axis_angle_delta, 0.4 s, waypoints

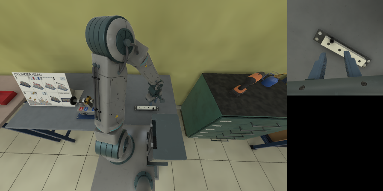R -137 -309 133, 0 0 -100, 81 59 0, 34. Base. Head -89 54. Camera -75 77 766, 1 -58 -81, -100 -2 0

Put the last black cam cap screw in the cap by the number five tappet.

position: -1.6 -0.1 -6.1; rotation: -0.01 0.01 1.00 23.2
base: 0.0 0.0 0.0
head: 0.1 0.0
